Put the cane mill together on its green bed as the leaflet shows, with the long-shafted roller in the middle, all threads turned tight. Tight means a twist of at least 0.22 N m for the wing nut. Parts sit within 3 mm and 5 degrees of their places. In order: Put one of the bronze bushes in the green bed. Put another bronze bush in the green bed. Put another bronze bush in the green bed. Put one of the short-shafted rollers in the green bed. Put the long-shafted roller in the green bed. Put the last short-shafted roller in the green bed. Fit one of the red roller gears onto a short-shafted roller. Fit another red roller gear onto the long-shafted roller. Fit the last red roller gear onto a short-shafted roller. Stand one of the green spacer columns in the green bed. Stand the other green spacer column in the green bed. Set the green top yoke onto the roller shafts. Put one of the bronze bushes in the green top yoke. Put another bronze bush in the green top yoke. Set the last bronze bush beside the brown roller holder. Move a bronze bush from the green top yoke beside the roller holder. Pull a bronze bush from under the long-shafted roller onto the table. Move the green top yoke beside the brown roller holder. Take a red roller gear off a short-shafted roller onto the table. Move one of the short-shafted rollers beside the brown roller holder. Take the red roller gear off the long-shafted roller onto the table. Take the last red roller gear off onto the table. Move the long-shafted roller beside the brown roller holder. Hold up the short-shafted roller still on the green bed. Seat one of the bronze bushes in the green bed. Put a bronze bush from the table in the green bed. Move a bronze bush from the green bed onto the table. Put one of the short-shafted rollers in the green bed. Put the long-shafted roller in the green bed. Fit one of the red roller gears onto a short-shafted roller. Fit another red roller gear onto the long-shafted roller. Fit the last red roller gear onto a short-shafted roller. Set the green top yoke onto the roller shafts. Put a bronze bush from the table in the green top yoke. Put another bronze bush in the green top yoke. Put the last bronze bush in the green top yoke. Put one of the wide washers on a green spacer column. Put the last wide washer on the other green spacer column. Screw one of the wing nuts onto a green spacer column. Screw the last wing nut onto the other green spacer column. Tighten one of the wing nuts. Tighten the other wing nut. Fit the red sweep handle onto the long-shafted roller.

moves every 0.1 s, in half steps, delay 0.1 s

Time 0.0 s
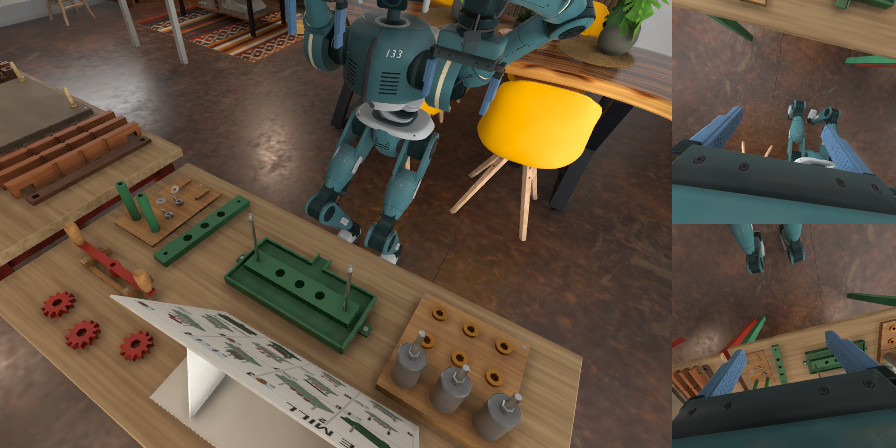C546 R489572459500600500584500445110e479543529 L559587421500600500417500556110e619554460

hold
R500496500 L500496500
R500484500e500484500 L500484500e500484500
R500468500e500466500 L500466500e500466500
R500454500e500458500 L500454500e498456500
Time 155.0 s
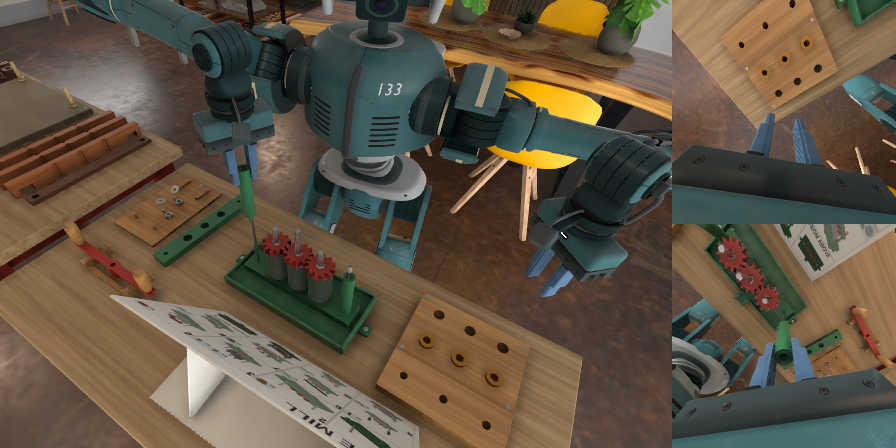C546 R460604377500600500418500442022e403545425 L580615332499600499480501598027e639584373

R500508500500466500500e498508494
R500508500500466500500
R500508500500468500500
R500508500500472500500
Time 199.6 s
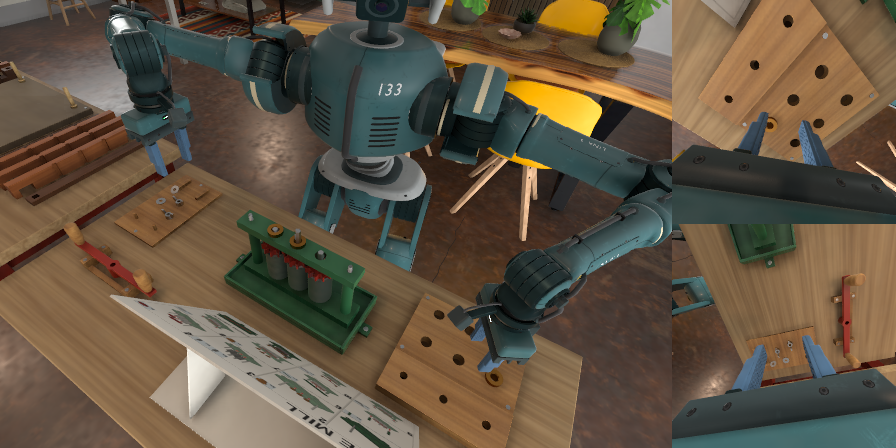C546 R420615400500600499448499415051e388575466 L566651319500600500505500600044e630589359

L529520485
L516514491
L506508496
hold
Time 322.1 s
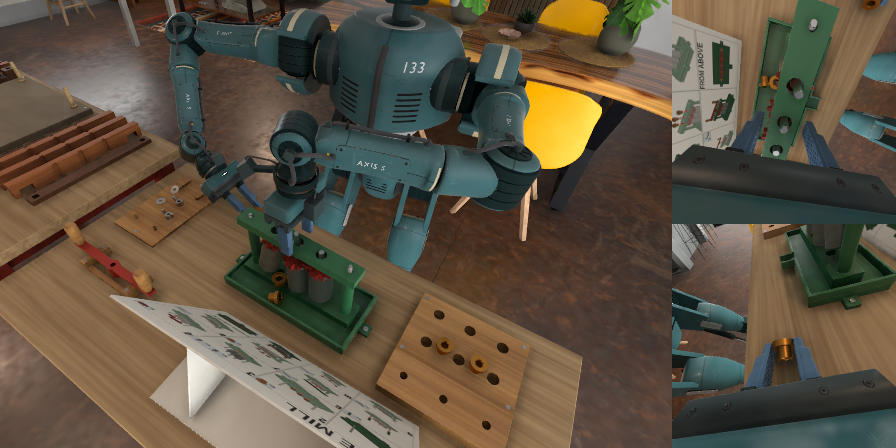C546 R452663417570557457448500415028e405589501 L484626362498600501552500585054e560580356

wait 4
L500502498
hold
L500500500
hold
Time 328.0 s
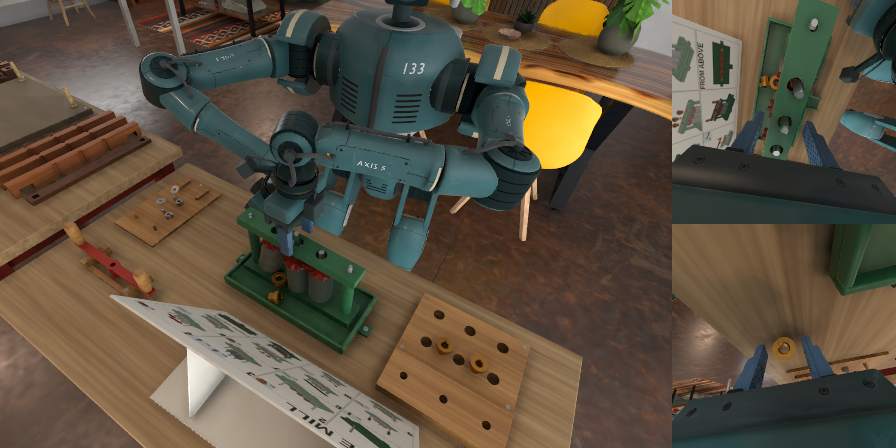C546 R452666417455585527448499415048e415585427 L484626361498600501552500585054e560580356

R498500500502500498460
R500500500500500500460
R500500500500500500464
hold
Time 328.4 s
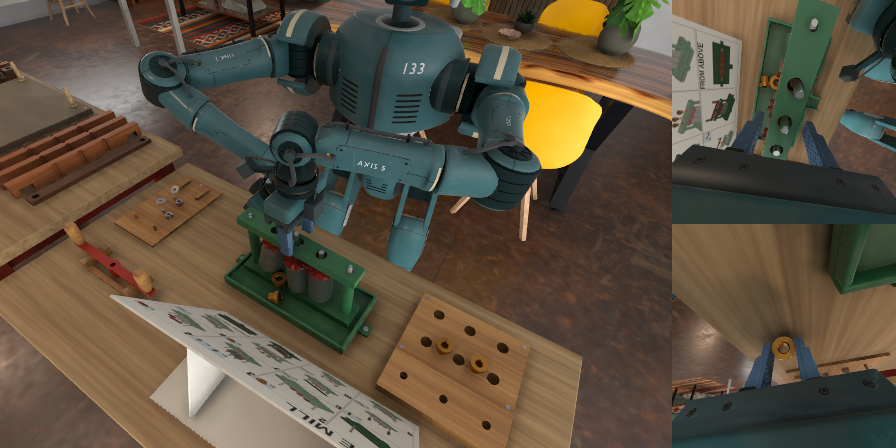C546 R452666417455585528447500415029e415584428 L484626361498600501552500585054e560580356

hold
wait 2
R502496500494500492500
R502494500485500483500
R500492500483500475500
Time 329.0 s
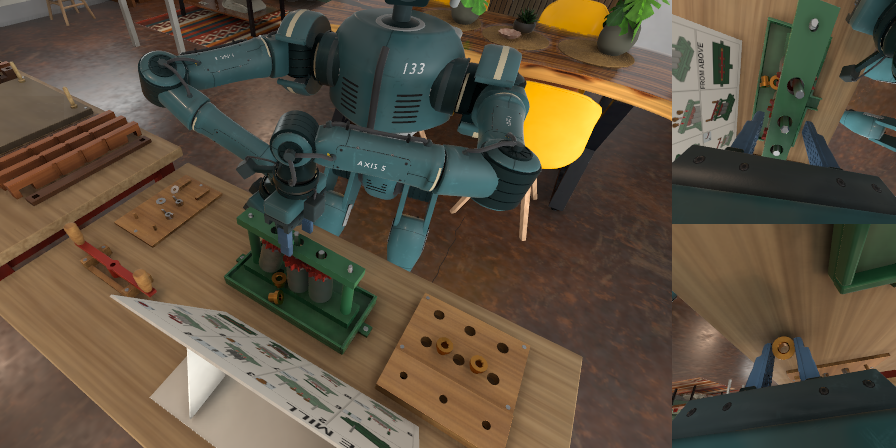C546 R452666417457587526448500415028e414584429 L484626361498600501552500585054e560580356

R500492500483500471500
R502490500481500469500e463490583
R502490500481500469500e467490587
R502492500481500469500
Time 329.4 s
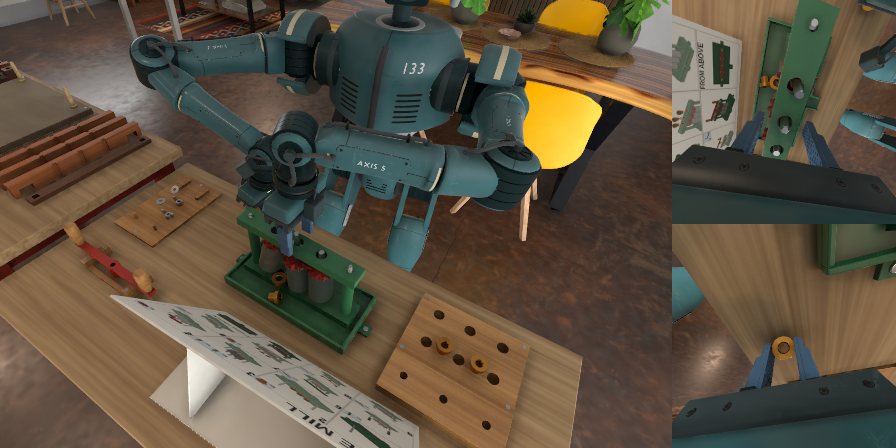C546 R452664417477596514448499415028e405582445 L484626361498600501552500585054e560580356

R502494500481500469500
R502494498481502469500
R502494498481500471500
R502496500481500471500
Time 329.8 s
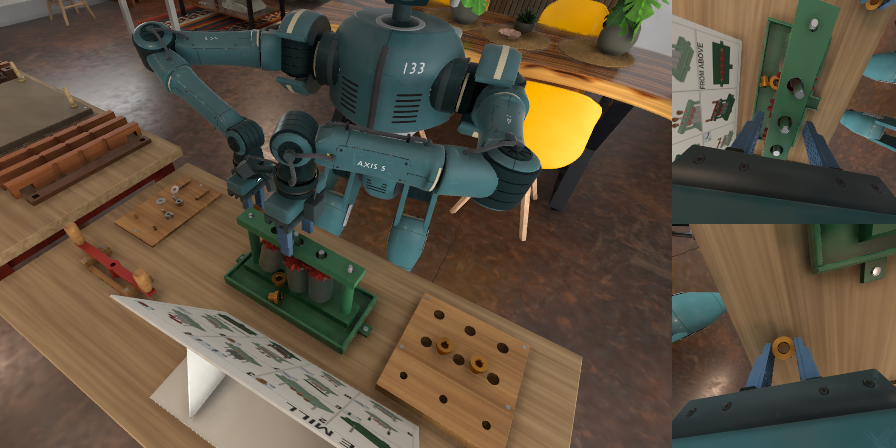C546 R452662417500600499447500415028e400583466 L484626361498600501552500585054e560580356

R502498500481500469500
R502500500481500469500
R500500498481500469500
R500500500481500469500
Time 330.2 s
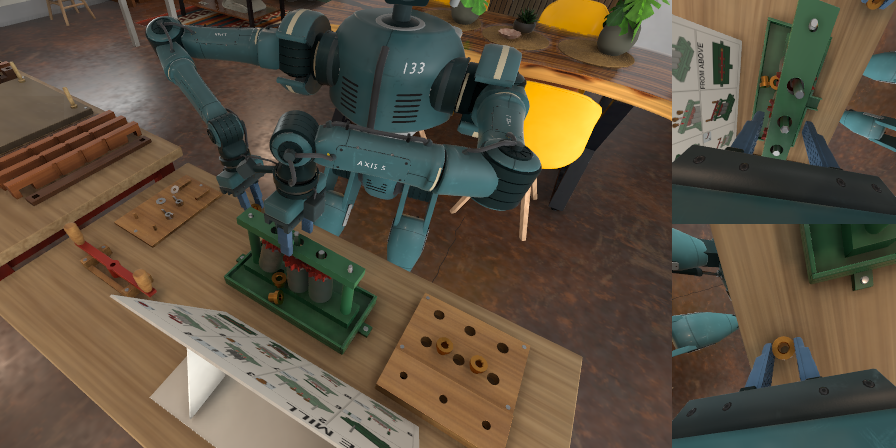C546 R453662417523596485448499415028e401586484 L484626361498600501552500585054e560580356

R502500500481500471500
R502502500483500473500
R500502498483500473500
R498502498487500480500
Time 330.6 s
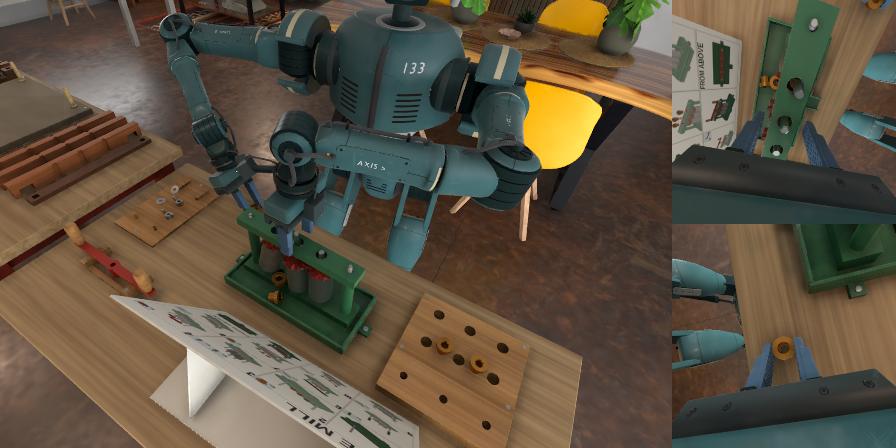C546 R453662417543586473448499415028e403588497 L484626361498600501552500585054e560580356

R500500500492500488500
hold
hold
hold
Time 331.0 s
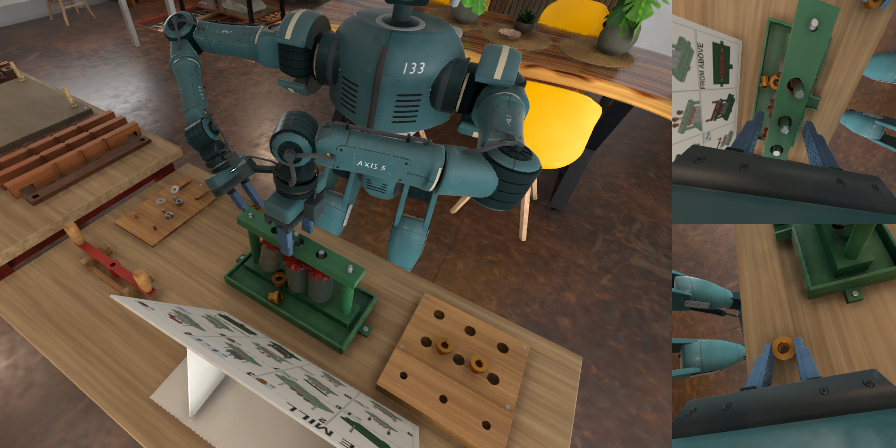C546 R453662416552579467447499415028e405588500 L484626361498600501552500585054e560580356

R500500500
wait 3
R500502500
R500504500
R500508500
R500508500
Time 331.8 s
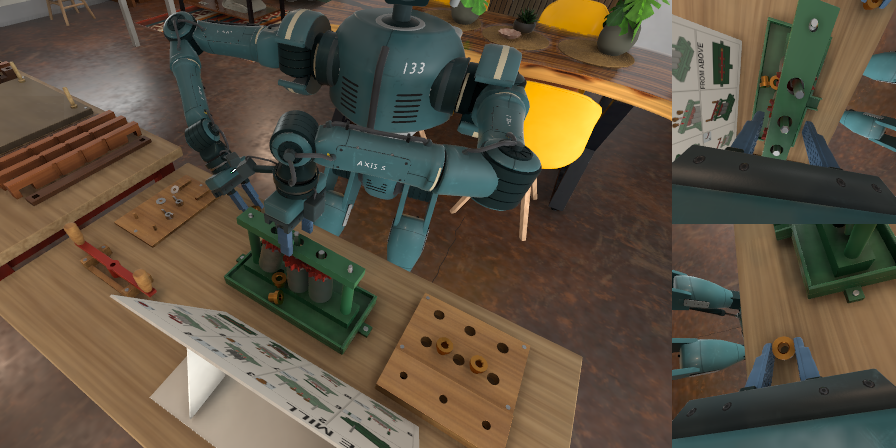C546 R453663416552579467447499415028e404588500 L484626361498600501552500585054e560580356

R500508500
R500510500
R500508500
R500506500
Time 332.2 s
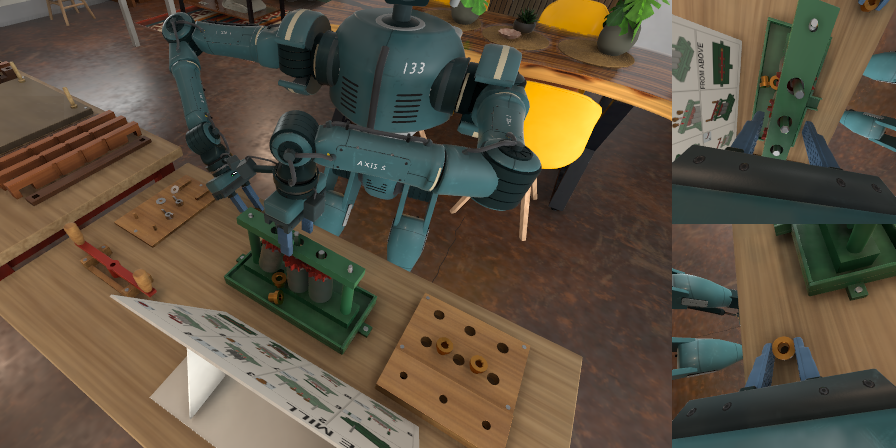C546 R453665416552579467448499415028e404588499 L484626361498600501552500585054e560580356

R500500500
hold
hold
hold
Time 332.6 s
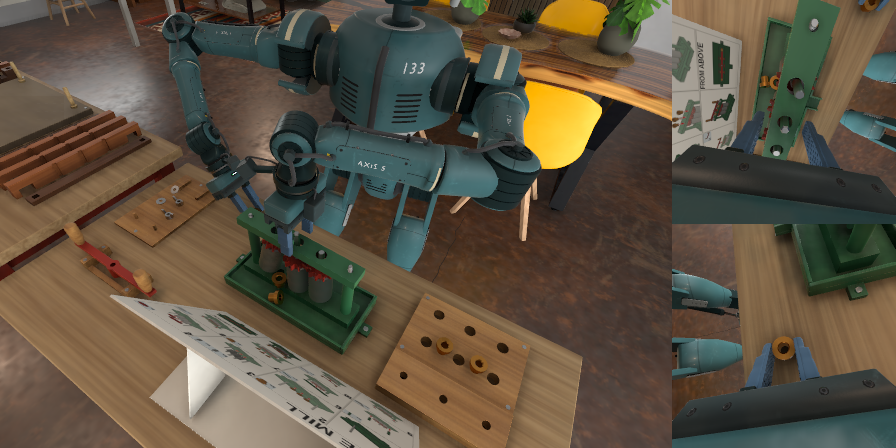C546 R453665416552579467447499415028e404588499 L484626361498600501552500585054e560580356

hold
hold
R500500500500500500518
hold
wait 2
